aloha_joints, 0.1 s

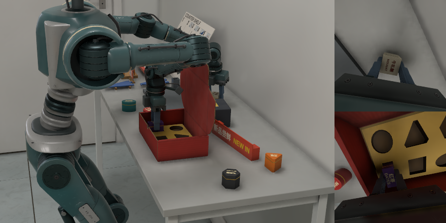R joints 90 -6 -116 99 -94 64 -74, 298 85 822, -1 0 -100, 1 -100 0, 25. L joints 82 32 -108 50 87 -64 68, 622 349 816, 14 15 -98, 73 -69 0, 43. Torso joints 396. Base. Camera -152 -1730 1594, 24 90 -36, 97 -26 1
[1.424, 0.564, -1.877, 0.864, 1.519, -1.114, 1.186, 0.39, 1.571, -0.106, -2.026, 1.734, -1.643, 1.123, -1.300, 0.23, 0.396, 0.000, 0.000, 0.000]

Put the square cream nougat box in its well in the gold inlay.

[1.436, 0.573, -1.876, 0.882, 1.516, -1.124, 1.192, 0.37, 1.568, -0.107, -2.029, 1.732, -1.646, 1.121, -1.299, 0.20, 0.395, 0.000, 0.000, 0.000]
